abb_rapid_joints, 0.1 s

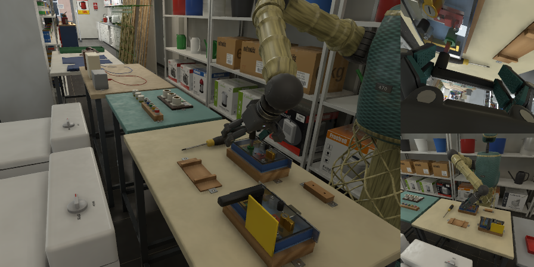R joints 111 5 54 84 101 98 -24, 781 -16 114, 0 -65 -76, 100 1 -1, 109. Torso joints 639. Camera 1216 625 452, -38 -83 -40, -91 41 2
MoveAbsJ [111.3,5.1,53.9,83.5,101.5,98.5,-23.7], vmax, fine, tool0;
g_MoveTo 109.2;
Set_torso [638.7];

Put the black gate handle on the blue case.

MoveAbsJ [111.2,5.0,53.8,83.4,101.4,98.5,-23.7], vmax, fine, tool0;
g_MoveTo 99.4;
